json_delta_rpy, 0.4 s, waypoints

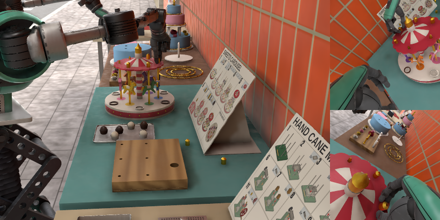R 647 23 177, 1 -2 -100, 65 76 -1, 19, tips 15 29 124, 23 60 125, 7 66 125, -10 42 57, -22 42 52. L 580 326 225, 0 0 -100, -69 72 0, 33, tips 16 -23 124, 24 -71 126, 6 -71 125, -10 -40 65, -22 -39 59. Base. Camera -222 -1306 573, 52 77 -37, 83 -56 -1

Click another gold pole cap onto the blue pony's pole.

{"right": {"position": {"x": 0.7, "y": 1.0, "z": -0.6}, "rotation": {"roll": -0.3, "pitch": 0.0, "yaw": 0.0}, "grip": 0.44, "thumb": {"thumb_x": -0.1, "thumb_y": -9.5, "thumb_z": 0.1}, "index": {"index_x": 0.0, "index_y": 16.4, "index_z": 0.0}, "middle": {"middle_x": 0.0, "middle_y": 7.3, "middle_z": 0.0}, "ring": {"ring_x": 0.0, "ring_y": -3.3, "ring_z": 7.5}, "little": {"little_x": 0.8, "little_y": -2.4, "little_z": 6.4}}, "left": {"position": {"x": -0.3, "y": -0.6, "z": 0.4}, "thumb": {"thumb_x": 0.0, "thumb_y": 0.7, "thumb_z": -0.8}, "middle": {"middle_x": 0.0, "middle_y": 0.2, "middle_z": 0.0}, "ring": {"ring_x": 0.0, "ring_y": 0.0, "ring_z": 0.2}, "little": {"little_x": 0.6, "little_y": -0.3, "little_z": -0.8}}, "base": {"forward": 0.0, "left": -0.2, "turn_left": 0.0}}
